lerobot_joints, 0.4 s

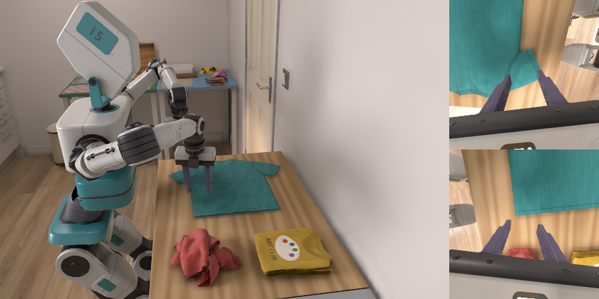R joints 130 47 -120 123 -66 69 -10, 374 -158 134, 4 14 -99, 97 -25 0, 59. L joints 122 45 -110 129 -70 79 2, 330 160 126, 1 0 -100, -97 -23 0, 60. Torso joints 269. Base. Camera 329 -1233 795, 12 90 -43, 99 -14 -2
{"right_j1.pos": 129.9, "right_j2.pos": 46.6, "right_j3.pos": -120.4, "right_j4.pos": 122.7, "right_j5.pos": -65.7, "right_j6.pos": 69.0, "right_j7.pos": -10.0, "right_grip.pos": 46, "left_j1.pos": 122.5, "left_j2.pos": 45.0, "left_j3.pos": -109.7, "left_j4.pos": 128.9, "left_j5.pos": -70.0, "left_j6.pos": 79.4, "left_j7.pos": 1.8, "left_grip.pos": 47, "t1.pos": 268.8, "forward.pos": 0.0, "left.pos": 0.0, "turn_left.pos": 0.0}

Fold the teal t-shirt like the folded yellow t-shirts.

{"right_j1.pos": 131.3, "right_j2.pos": 44.9, "right_j3.pos": -124.6, "right_j4.pos": 126.3, "right_j5.pos": -69.8, "right_j6.pos": 62.6, "right_j7.pos": 10.0, "right_grip.pos": 42, "left_j1.pos": 122.5, "left_j2.pos": 45.7, "left_j3.pos": -112.7, "left_j4.pos": 132.2, "left_j5.pos": -72.4, "left_j6.pos": 76.7, "left_j7.pos": 19.1, "left_grip.pos": 41, "t1.pos": 269.2, "forward.pos": -0.3, "left.pos": 0.0, "turn_left.pos": 0.0}
